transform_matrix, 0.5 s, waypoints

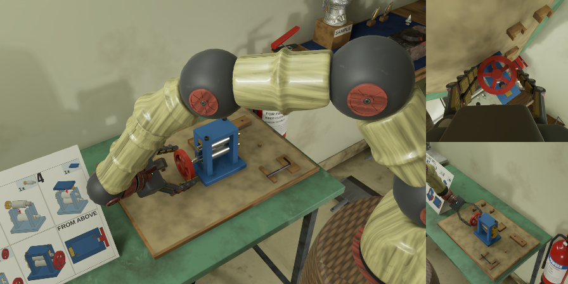R 623 60 85, 13 -88 -45, 83 -15 54, 95. Base. Camera -43 548 880, 56 -51 -65, -69 -73 -2
matrix: 0.541 0.830 0.134 0.623 0.445 -0.147 -0.883 0.060 -0.714 0.537 -0.449 0.085; gripper: 0.095
base: 0.000 0.000 0.000

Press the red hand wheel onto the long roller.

matrix: 0.536 0.834 0.132 0.621 0.445 -0.146 -0.884 0.047 -0.718 0.532 -0.449 0.086; gripper: 0.086
base: 0.001 0.000 0.000
